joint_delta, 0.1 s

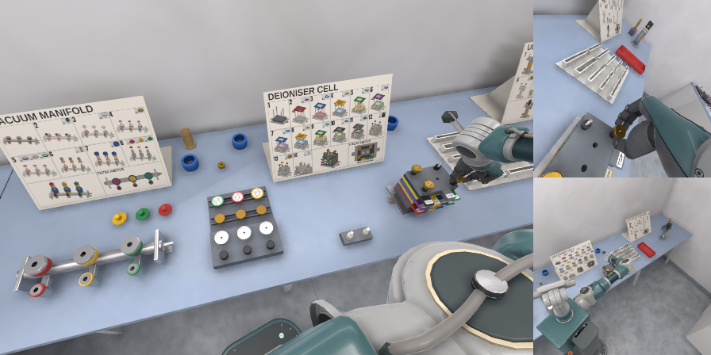R joints 68 104 -106 88 53 -59 111, 223 -712 135, -1 0 -100, -25 -97 0, 16, tips 15 30 124, 24 62 125, 6 60 124, -10 43 56, -22 42 51. Torso joints 802. Base. Head -27 55. Camera 114 -39 713, 51 -26 -82, -45 -89 0

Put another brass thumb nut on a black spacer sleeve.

R500499499500499501505485t503521493i498489497m500493497r500499500l501499500 B500500500
